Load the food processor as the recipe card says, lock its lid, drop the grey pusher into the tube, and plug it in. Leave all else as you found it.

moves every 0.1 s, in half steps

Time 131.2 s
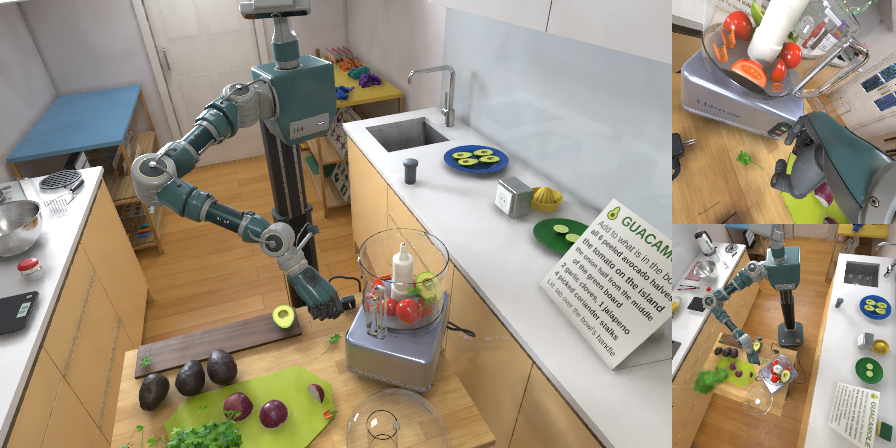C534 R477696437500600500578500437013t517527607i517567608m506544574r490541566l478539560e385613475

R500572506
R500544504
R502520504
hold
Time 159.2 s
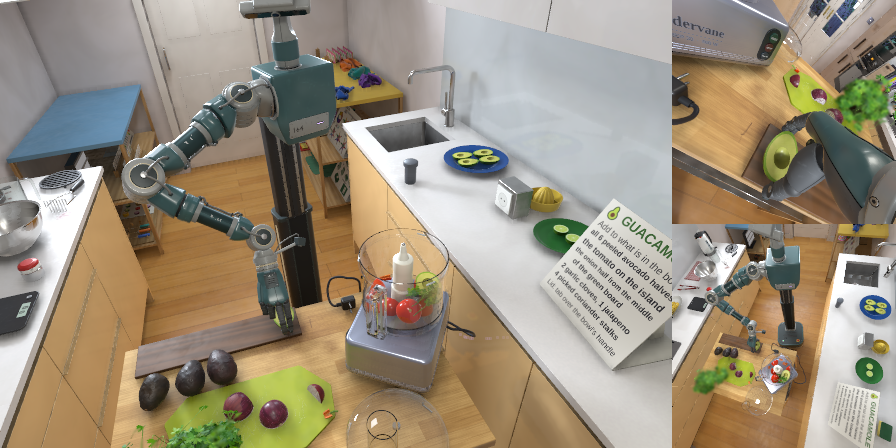C534 R446715459500600500527500404085t515498624i523596626m506599625r490540566l478539559e372619486

Rt500506500i500497500m500495500
Rt500506501m500499500
Rt500514501i500497501m500497500r500500498l501500499
Rt500519500i500492501m500492500r500500497l501501497
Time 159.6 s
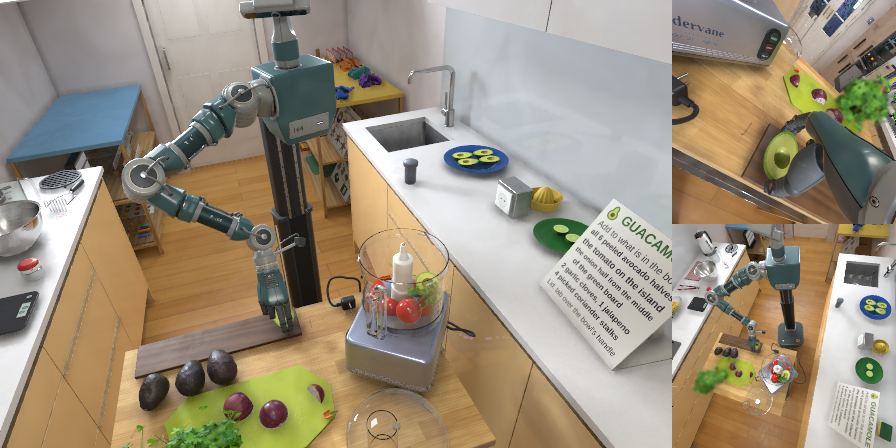C534 R446715459500600500527500404079t515501624i523594626m506596625r490540566l478539559e372619486

Rt500518500i499491501m500491500r500500497
Rt501517500i499490501m500490500r500500497l501500497
Rr500500497l500500498
R502482502500498500500r500500497l500500498
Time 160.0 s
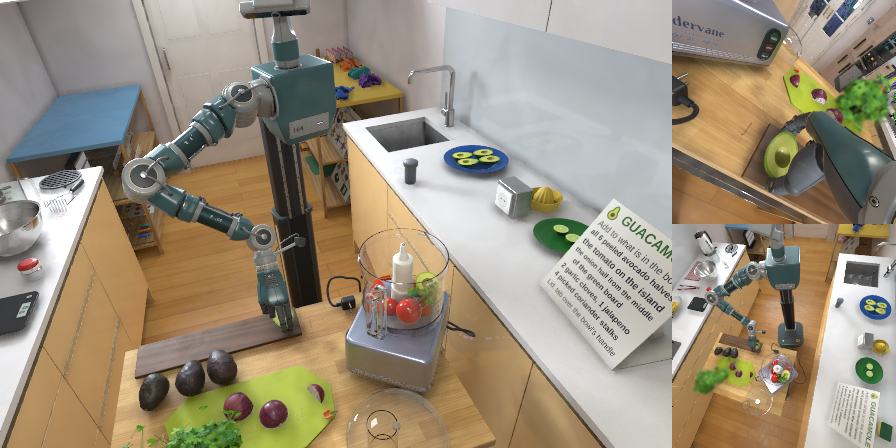C534 R446715459500600500527500404074t515505625i524593626m506595625r490540562l479540556e372619486

R504452502498496502500r500500497l500500498
R512420497498488502500
R526394493498478504500r500501497l500501498
R541382488498466506500
